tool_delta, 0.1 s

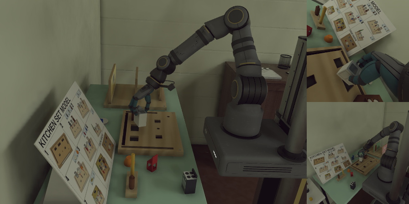R -21 522 1058, -1 100 0, -91 -1 -42, 29, tips 13 18 104, 18 60 105, 3 60 105. Base. Camera 621, 2 41 91, 100 -6 0

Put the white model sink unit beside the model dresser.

R480504498499500524485t501516496i499489497m500495499 B500500500
